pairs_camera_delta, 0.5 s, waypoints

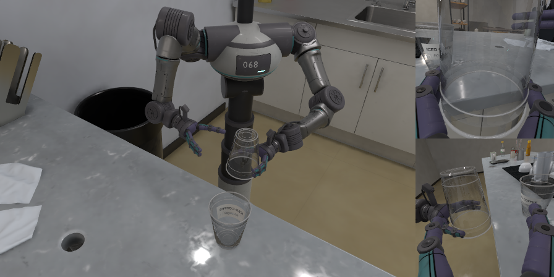R 7 6 859, 79 47 -40, -61 51 -61, 83, tips 0 -50 96, 8 50 97, -8 49 97. L 94 63 880, -80 39 -45, -60 -48 64, 76, tips 0 44 96, 8 -42 97, -8 -44 97. Camera 653, 0 -80 -60

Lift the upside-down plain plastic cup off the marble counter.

R: position x=-34 y=+52 z=-41 rotation rx=+0.0 ry=+18.6 rz=+16.7 thumb thumb_x=+0 thumb_y=+1 thumb_z=+0 index index_x=+0 index_y=-1 index_z=+0 middle middle_x=+0 middle_y=+0 middle_z=+0 | L: position x=+0 y=+0 z=+0 rotation rx=+0.5 ry=+0.3 rz=-0.6 grip=-14 thumb thumb_x=+0 thumb_y=-4 thumb_z=+1 index index_x=+0 index_y=+3 index_z=+1 middle middle_x=+0 middle_y=+3 middle_z=+1
